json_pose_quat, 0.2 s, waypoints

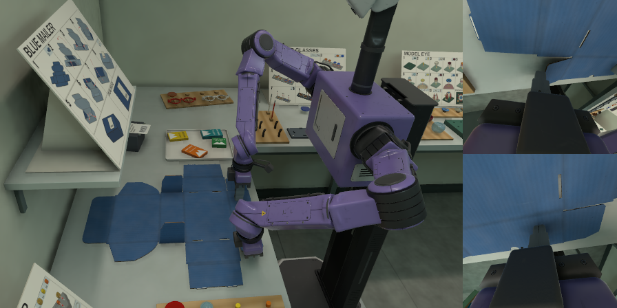R 389 5 835, 1 0 -100, -2 -100 0, 0. L 394 273 854, -22 -30 -93, -1 -95 31, 0. Base. Camera 626 987 1661, -17 -82 -54, -99 15 8
{"right": {"position": [0.389, 0.005, 0.835], "rotation": [0.000, -1.000, 0.009, -0.003], "gripper": 0.000}, "left": {"position": [0.394, 0.273, 0.854], "rotation": [0.155, 0.982, -0.023, -0.107], "gripper": 0.000}, "base": [0.000, 0.000, 0.000]}

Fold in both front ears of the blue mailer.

{"right": {"position": [0.389, 0.005, 0.829], "rotation": [0.002, -1.000, 0.009, -0.002], "gripper": 0.005}, "left": {"position": [0.394, 0.259, 0.865], "rotation": [0.241, 0.967, -0.024, -0.073]}}
